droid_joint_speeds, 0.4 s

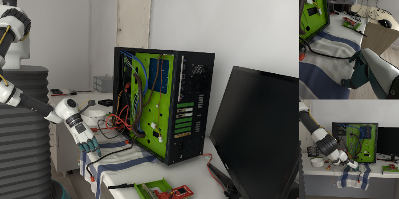R joints -34 43 96 -13 -52 135, 274 -548 756, 43 0 -90, 0 -100 0, 39, tips 15 10 124, 15 84 125, 6 44 74, -10 41 66, -22 39 59. Torso joints 383. Camera -17 -1414 1188, 52 83 -21, 85 -52 6

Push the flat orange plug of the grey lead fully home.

[0.03, -0.02, -0.03, 0.00, 0.01, -0.03, 0.59, 0.000, 0.000, 0.000, 0.000, 0.000, 0.000, 0.000, 0.000, 0.000, 0.000, 0.000, 0.000, 0.000, 0.000, 0.000, 0.000]
